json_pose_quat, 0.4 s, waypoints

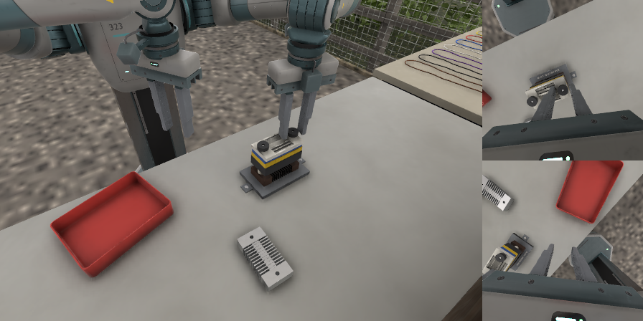R 524 -39 154, 0 0 -100, -83 -55 0, 45. L 631 196 124, -1 0 -100, 17 98 0, 37. Base. Camera 1005 -153 512, -62 35 -70, 50 87 -1
{"right": {"position": [0.524, -0.039, 0.154], "rotation": [0.002, 0.882, -0.472, 0.000], "gripper": 0.045}, "left": {"position": [0.631, 0.196, 0.124], "rotation": [0.003, -0.088, -0.996, 0.002], "gripper": 0.037}, "base": [0.000, 0.000, 0.000]}

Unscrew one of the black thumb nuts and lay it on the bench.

{"left": {"rotation": [0.001, 0.227, -0.974, 0.002], "gripper": 0.013}}
